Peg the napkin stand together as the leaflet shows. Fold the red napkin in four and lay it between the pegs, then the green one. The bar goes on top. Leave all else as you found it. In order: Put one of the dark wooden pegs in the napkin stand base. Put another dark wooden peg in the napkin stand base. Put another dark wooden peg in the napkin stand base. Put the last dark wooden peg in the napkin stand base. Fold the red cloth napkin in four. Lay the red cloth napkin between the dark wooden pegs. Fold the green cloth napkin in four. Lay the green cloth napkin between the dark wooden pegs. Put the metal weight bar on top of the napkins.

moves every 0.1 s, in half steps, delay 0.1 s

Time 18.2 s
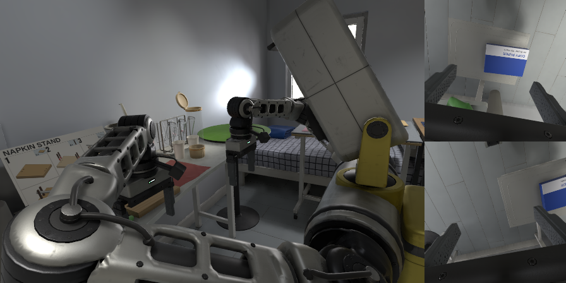C516 R517579432500600500443500418110e577536469 L459578371500600500443500418110e463534300

hold
R500496500 L500496500
R500488500e500488500 L500488500e500488500
R500476500e500476500 L500476500e500476500
R500466500e500466500 L500466500e500466500
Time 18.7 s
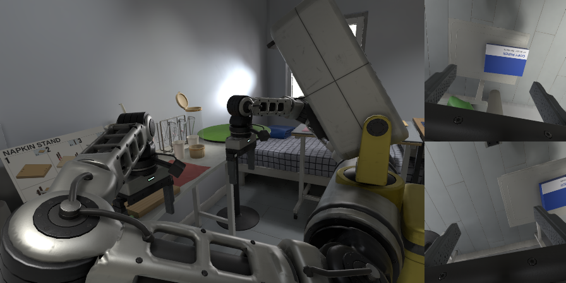C516 R517576432500600500443500418110e577534469 L459575371500600500443500418110e463531300

R500458500e500460500 L500458500e500460500
R500448500e500454498 L500448500e502454502
R500452500e500458498 L500452500e502458500
R500462500e500464500 L500462500e500464500
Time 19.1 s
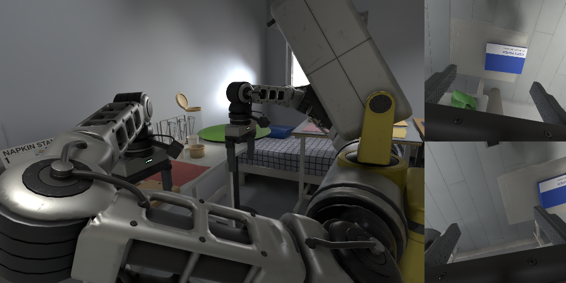C516 R517566432500600500443500418110e577524469 L459564371500600500443500418110e463522300

R500464500e500464500 L500464500e500464500
R500464500e500464500 L500464500e500464500
R500466500e500464500 L500466500e500464500
R500466500e500464500 L500466500e498464500
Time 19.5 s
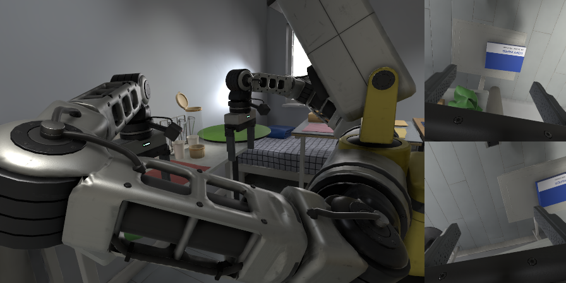C516 R517558432500600500443500418110e577517469 L459556371500600500443500418110e463514300

R500462500e500462500 L500462500e500462500
R500462500e500462500 L500462500e500462500
R500464500e500462500 L500464500e500462500
R500464500e500462500 L500464500e500462500
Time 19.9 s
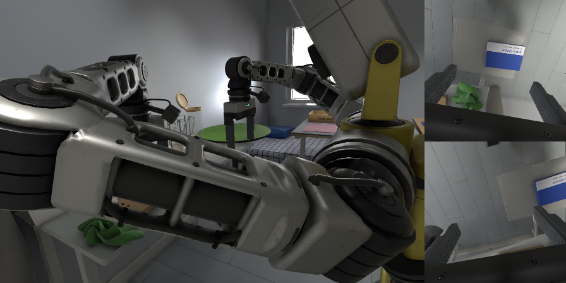C516 R517550432500600500443500418110e577508469 L459548371500600500443500418110e463506300

R500462500e500462500 L500462500e500462500
R500462500e500462500 L500462500e500462500
R500464500e500464502 L500464500e498464500
R500462500e500460500 L500462500e500460500
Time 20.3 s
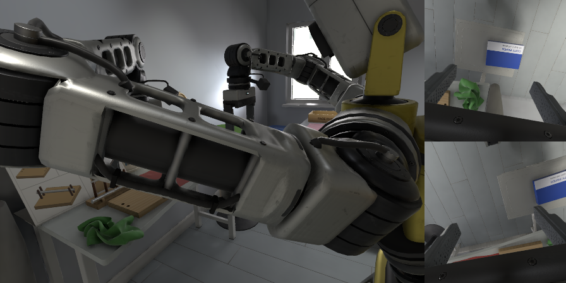C516 R517541432500600500443500418110e577500469 L459540371500600500443500418110e463497300

R500460500e500460500 L500460500e500460500
R500462500e500462500 L500464500e500462500
R500472500e500466502 L500472500e498466498
R500484500e500476502 L500482500e498474498
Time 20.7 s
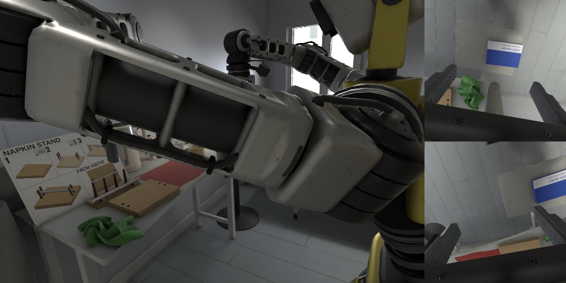C516 R517534432500600500443500418110e577491469 L459532371500600500443500418110e463489300

L500494500
hold
hold
hold
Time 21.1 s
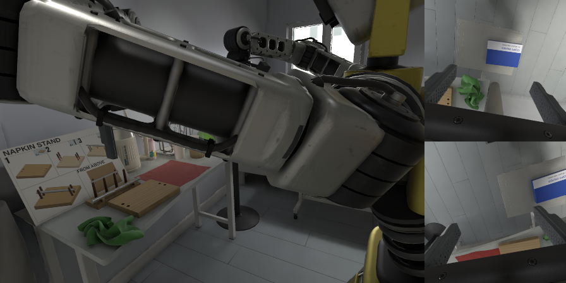C516 R517533432500600500443500418110e577490469 L459532371500600500443500418110e463488300

hold
L500498500
B500500496
B500500490
B500500484
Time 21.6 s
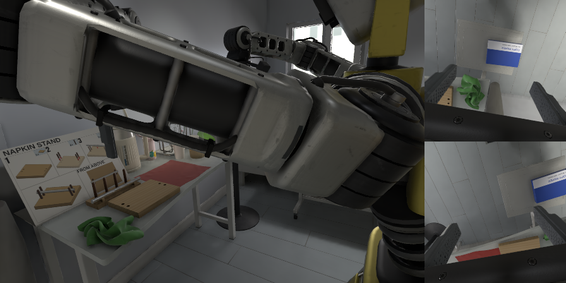C516 R517533433500600500443500418110e579490469 L460531372500600500443500418110e462488301

B500500479
B500500474
B500500468
R502500500 L500500502 B500500462
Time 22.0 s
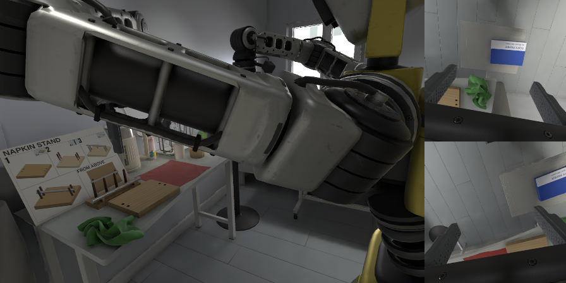C516 R523533436500600500437500422110e588490468 L461531379500600500437500422110e459488310

B500500457
B500500452
L502500500 B500500447
B500500442
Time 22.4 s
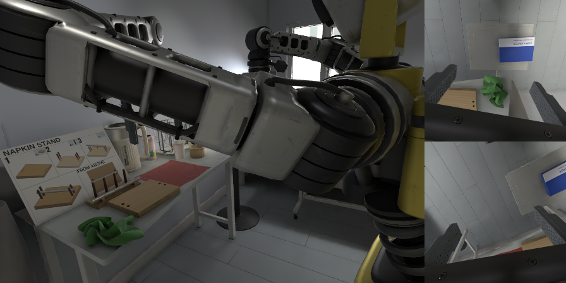C516 R536533442500600500427500432110e606490465 L467531395500600500427500432110e454488327

B500500438
B500500435
R502498500 B500500431
B500500428
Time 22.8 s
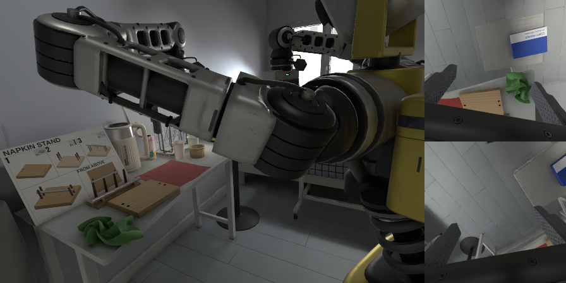C516 R555533448500600500415500447110e628490456 L478531414500600500415500447110e452488351

B500500425
R500500500 B500500422
B500500420
B500500418
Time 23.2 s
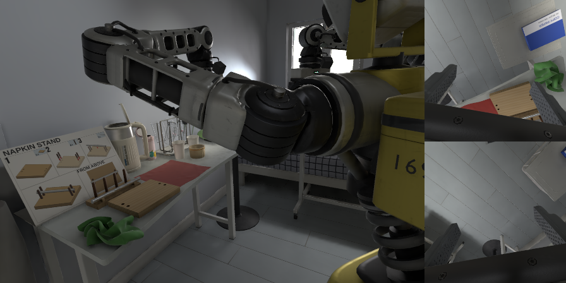C516 R579533449500600500405500468110e652490440 L496531434500600500405500468110e456488379

B500500417
B500500416
L502500500 B500500415
B500500415
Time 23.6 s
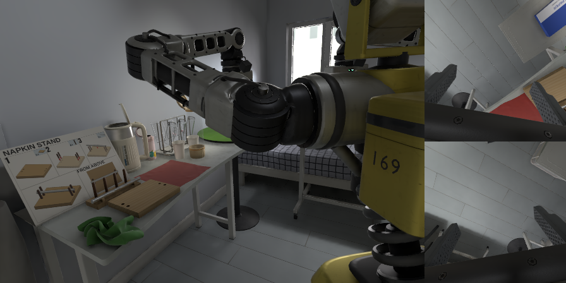C516 R604533444500600500400500493110e673490416 L520531451500600500400500493110e468488408

B500500415
B500500416
B500500417
B500500419
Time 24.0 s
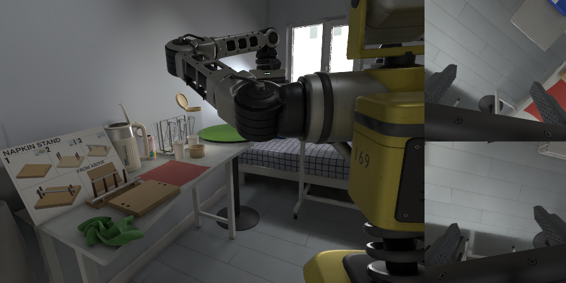C516 R628533433500600500402500519110e687490388 L548531461500600500402500519110e487488433

B500500421
R500500500 B500500423
B500500425
B500500428
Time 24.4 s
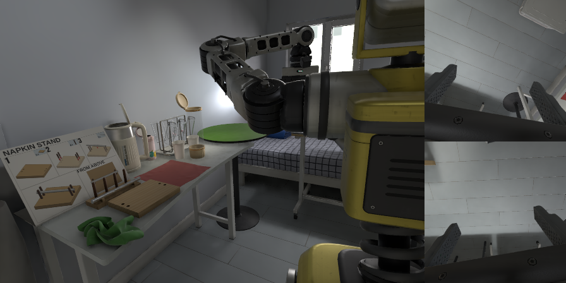C516 R646533417500600500409500542110e693490360 L576531464500600500409500542110e509488450

B500500432
B500500436
L498498502 B500500440
B500500444
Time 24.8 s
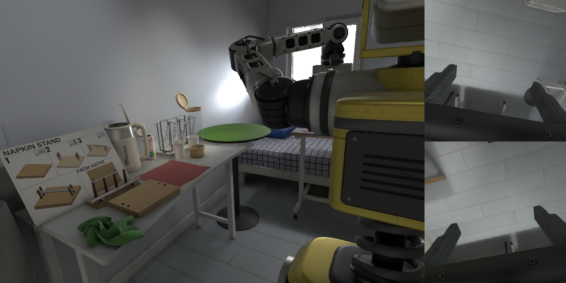C516 R659533401500600500420500560110e693490336 L600531460500600500420500560110e531488461

B500500448
B500500453
B500500458
R500500502 B500500463
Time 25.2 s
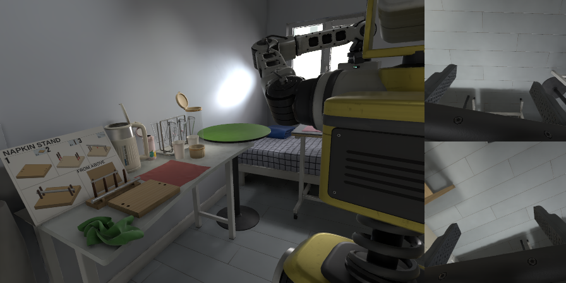C516 R666533387500600500430500571110e690490318 L616531455500600500430500571110e548488466

B500500469
B500500475
B500500480
L498500500 B500500485
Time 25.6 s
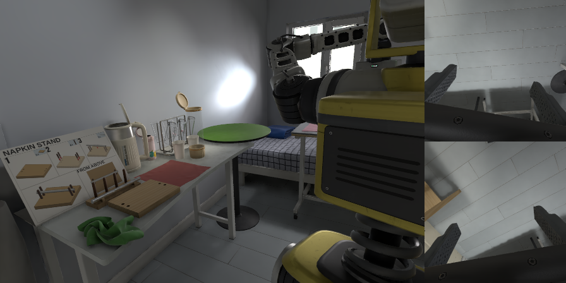C516 R669533379500600500437500577110e687490309 L626531451500600500437500577110e557488468

R498500502 L498500502 B500500492
hold
B502500503
B506500509
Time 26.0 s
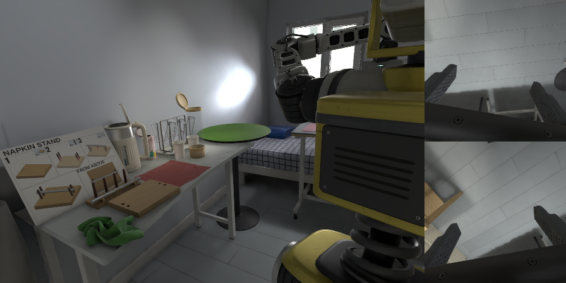C516 R669533377500600500438500579110e687490308 L628531450500600500438500579110e559488468

R502500500 B510500515
B513500520
L500502500 B516500525
B519501530
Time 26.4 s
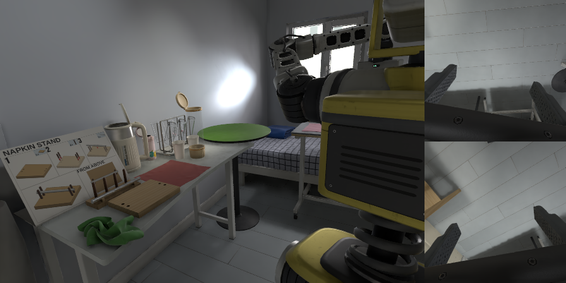C516 R671533384500600500434500575110e693490318 L626531455500600500434500575110e556488470

R500500502 B522501535
L500500502 B526501540
L498500502 B529501546
B532501550
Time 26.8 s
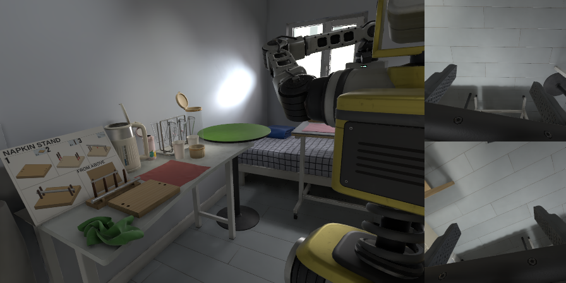C516 R674533402500600500426500568110e704490341 L621531467500600500426500567110e549488475

B534502554
B537502558
R500500502 B540502562
B542503566
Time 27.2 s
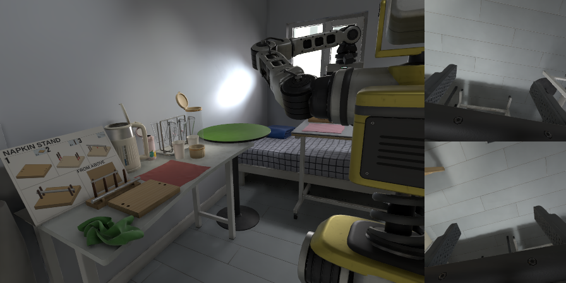C516 R675533429500600500416500554110e715490375 L611531485500600500416500554110e539488480

B544503570
B546503573
B547503575
B549504577
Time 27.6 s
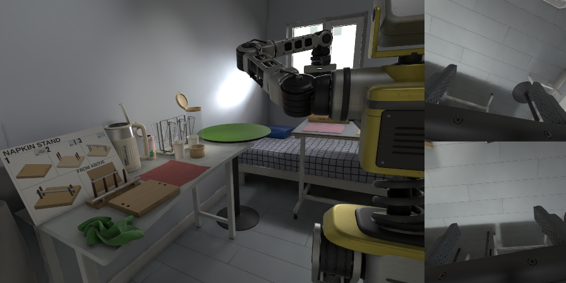C516 R669533464500600500406500535110e720490420 L595531504500600500406500534110e525488483

L498500500 B551504579
B552504581
B552504583
R498500500 B553504584
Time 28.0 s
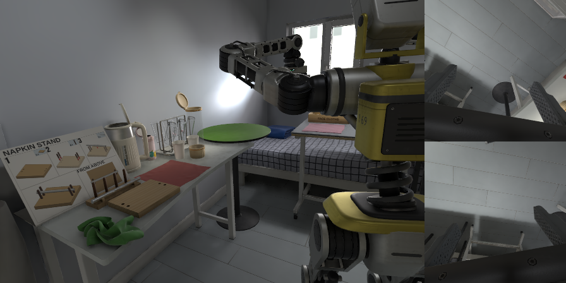C516 R654533500500600500401500511110e714490470 L573531521500600500401500511110e509488483

B554504585
B554504585
B554504585
B554505585
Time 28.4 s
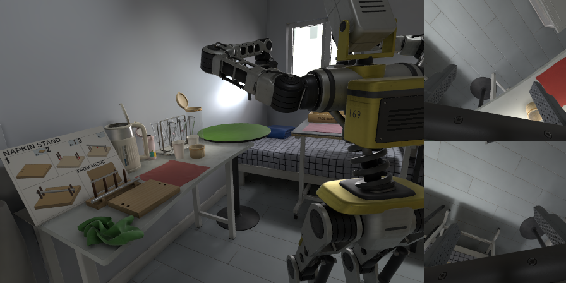C516 R629533533500600500401500485110e694490520 L545531532500600500401500485110e493488480

B553505585
B552504583
B552503582
B551504580
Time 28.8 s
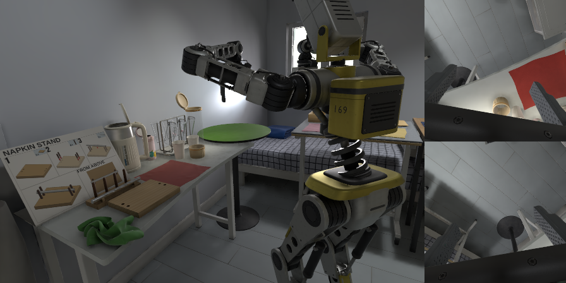C516 R596533557500600500408500460110e663490562 L515531535500600500408500460110e479488472

B549504578
B548503575
B546503573
R502500500 B544503570
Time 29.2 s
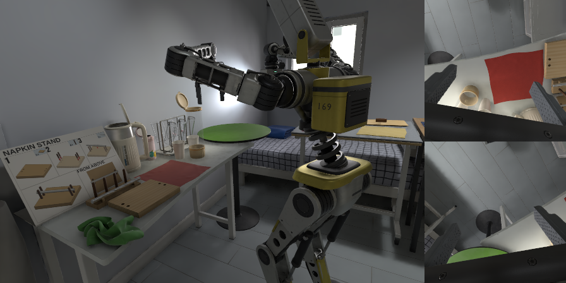C516 R562533572500600500420500440110e626490592 L488531532500600500420500439110e468488462

B542503566
B540502563
B537502559
B535502555
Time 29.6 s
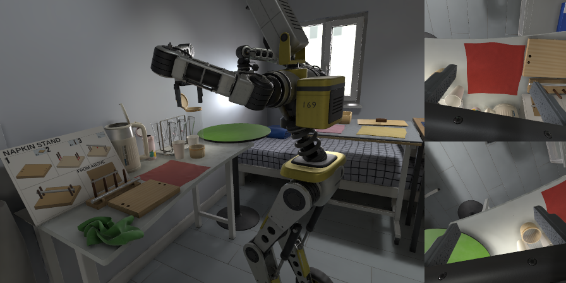C516 R530533578500600500434500425110e591490610 L467531524500600500434500425110e461488451

L500500500 B532501550
B529501546
B526501541
R502500500 B523501536
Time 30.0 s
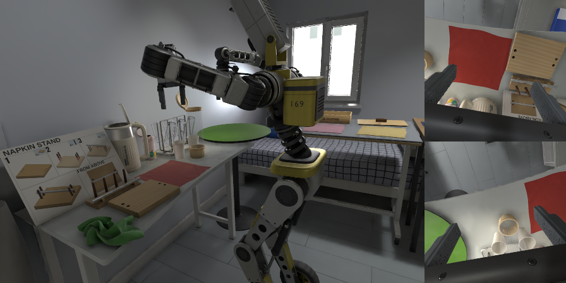C516 R507533579500600500446500416110e563490618 L452531515500600500446500416110e457488443

B520500531
B517500527
B513500521
L502500500 B510500515
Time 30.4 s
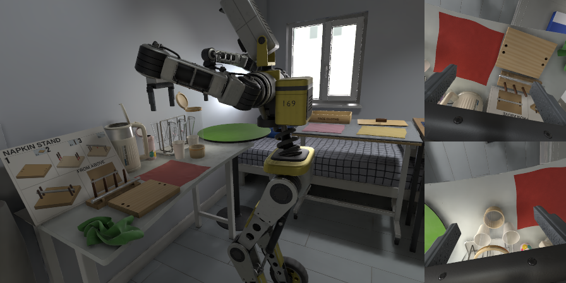C516 R492533578500600500454500411110e547490622 L443531509500600500454500411110e455488438

R502498500 L502498502 B506500510
hold
R502500500
hold
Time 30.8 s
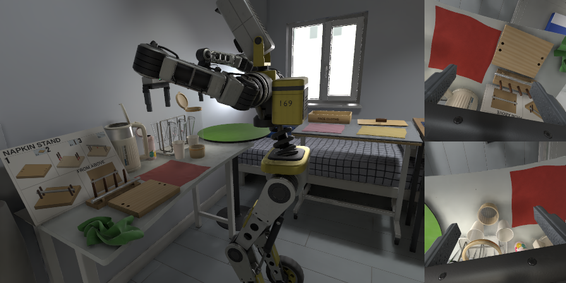C516 R488533577500600500456500410110e543490622 L441531507500600500456500410110e455488437

hold
hold
B500500502
B500500512
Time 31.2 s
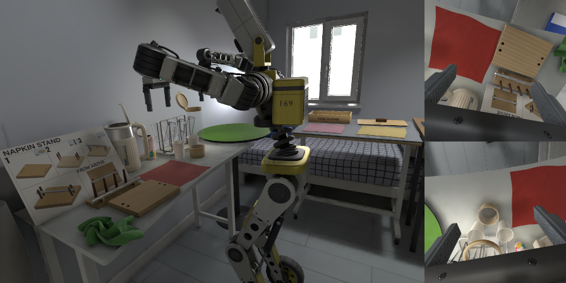C516 R489533577500600500456500410110e543490622 L441531507500600500456500410110e455488437

B500500527
R498500498 B500500542
L499500496 B500500555
B500500564
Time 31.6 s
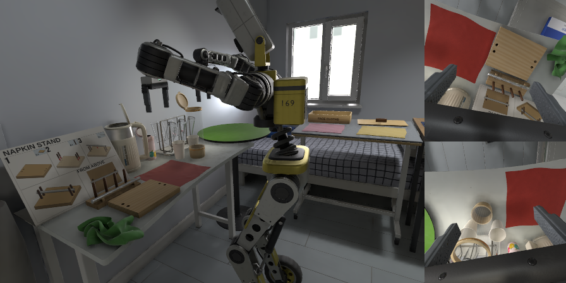C516 R482533570500600500465500406110e529490620 L441531496500600500465500406110e464488426

B500500568
B500500569
R500500500 B500500566
B500500559
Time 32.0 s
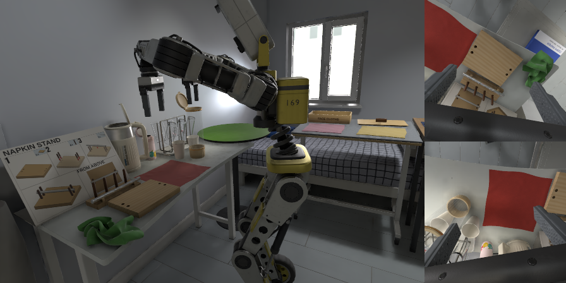C516 R469533553500600500485500401110e505490612 L445531472500600500485500401110e481488408

B500500548
B500500535
L500500502 B500500519
B503500506
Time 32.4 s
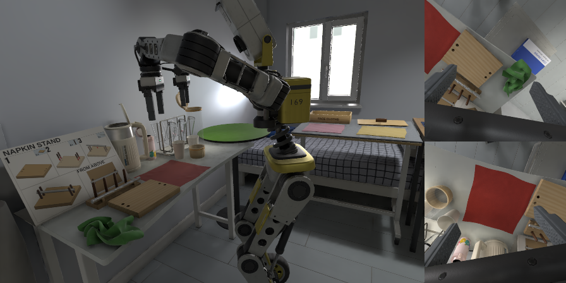C516 R463533541500600500498500400110e493490605 L450531458500600500498500400110e492488400

R502500502 L499500504 B511500500
B518500499
B517500499
R498500500 B508500497
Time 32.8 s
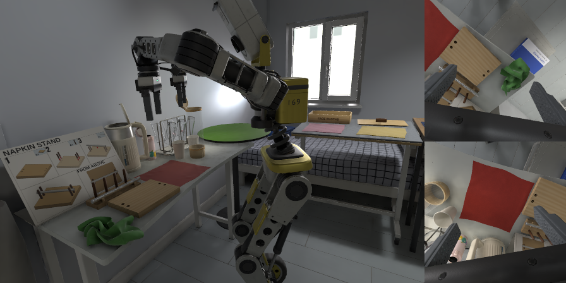C516 R458533541500600500499500400110e488490605 L445531458500600500499500400110e486488401

B501500487
B498500472
R500500502 L500500502 B499500455
R497502504 B500500443
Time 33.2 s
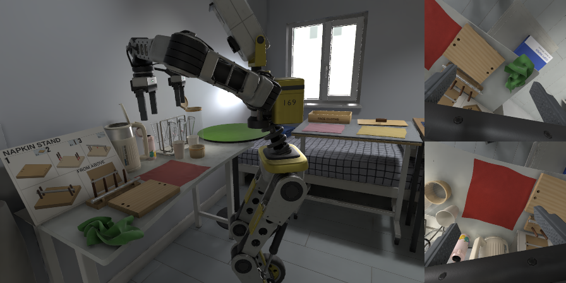C516 R460533546500600500493500400110e496490610 L442531464500600500493500400110e478488406

L499500504 B500500435
R502500502 B500500433
B500500436
B500500444
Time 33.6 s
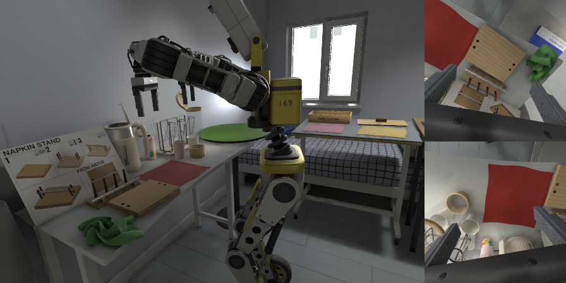C516 R470533564500600500473500404110e519491619 L436531487500600500473500404110e460488423

B500500455
L500500498 B500500470
R498500498 B500500487
L499500496
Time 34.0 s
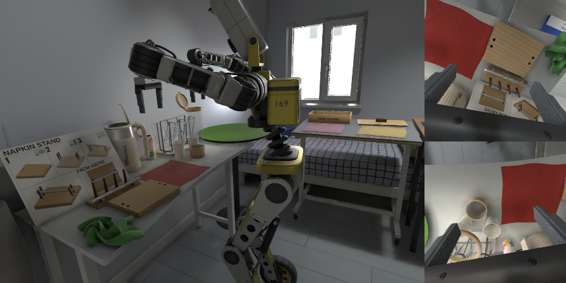C516 R479533573500600500462500408110e530491622 L435531501500600500462500408110e453488432

hold
hold
R500500500
hold
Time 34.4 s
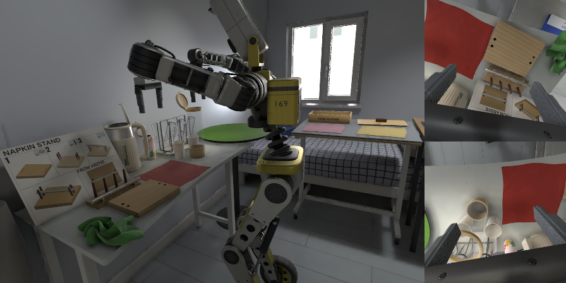C516 R478533573500600500462500407110e530490621 L435531500500600500462500407110e453488431

hold
L483512491
L462526483
L442544473
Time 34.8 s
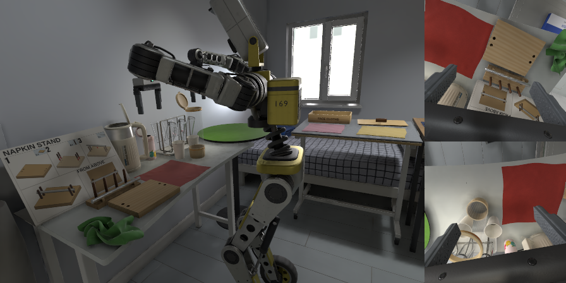C516 R478533572500600500462500407110e530490621 L431534498500600500462500407110e453490430

L425556464
L418560461
L416560461
L416562461
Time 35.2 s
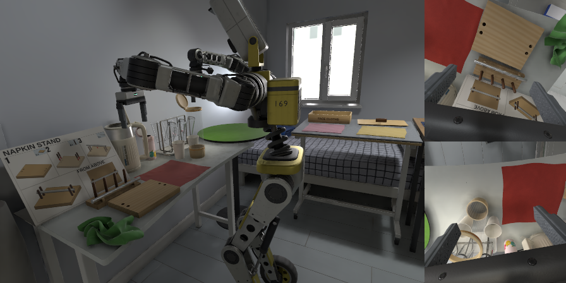C516 R478533572500600500462500407110e530490621 L414546491501600500462500407110e451497429

L416562461e490524510
L416562461
L418560461
L417564465
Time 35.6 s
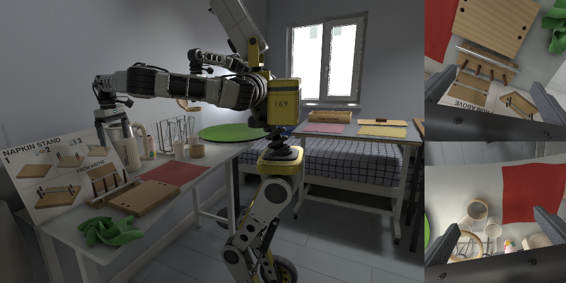C516 R478533572500600500462500408110e530491621 L396560482501600500462500407110e448504433

L418566471502502502476
L426566483505506509500
L434566496507512517460
L443566510510516522500
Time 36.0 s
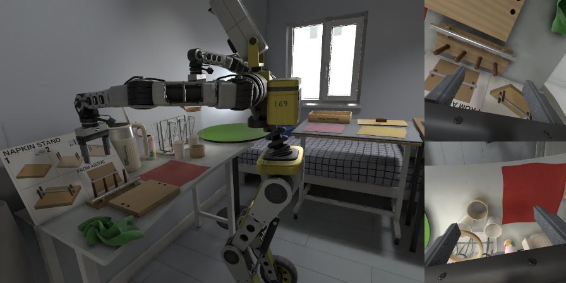C516 R478533572500600500462500407110e530491621 L379575477495600503458501409057e445513441

L451564522512518524475
L459556525510518522500e498528512
L470542523509514518500
L483522515506508511500
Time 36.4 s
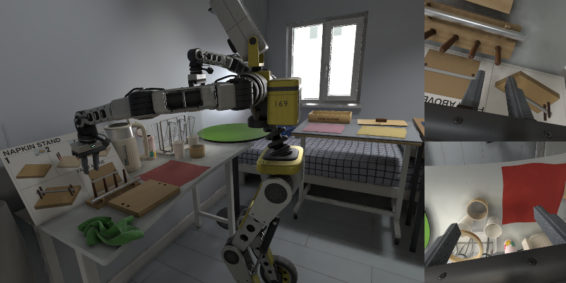C516 R478533572500600500462500407110e530490621 L370587482481597512447500415032e444520444

hold
hold
hold
L500516498
L503532494
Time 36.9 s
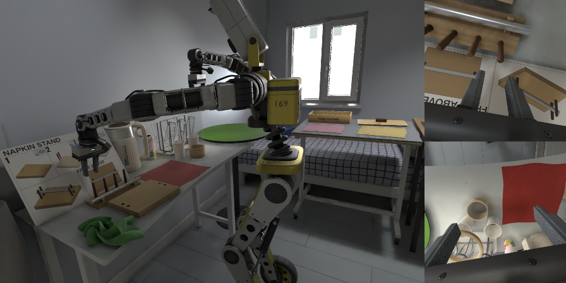C516 R478533572500600500462500407110e530490621 L370588482479597513446500416032e444521444

L503544492
L501548494
L502550498
L500548500
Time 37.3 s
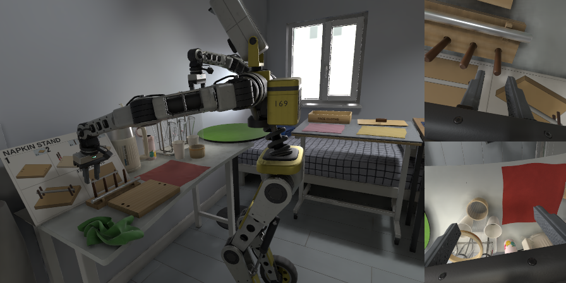C516 R478533572500600500462500407110e530490621 L370598481480597513446500416032e445526445

L500542500
L500534500
L500520500
hold
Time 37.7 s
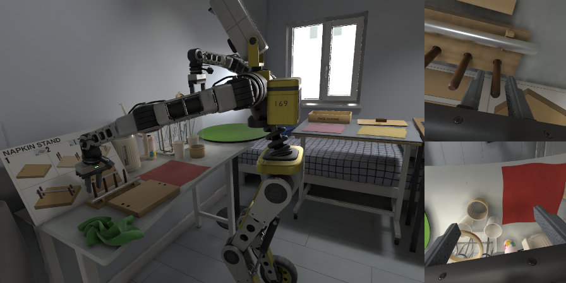C516 R478533572500600500462500407110e530490621 L370606481480597513446500416032e445531448

hold
L500500500500500500468
hold
hold
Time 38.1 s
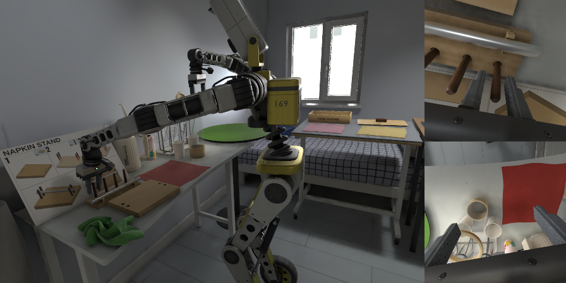C516 R478533572500600500462500407110e530490621 L370607481479597513446500416011e445531448

hold
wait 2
L500480500
L502458498
L511436494e497452461
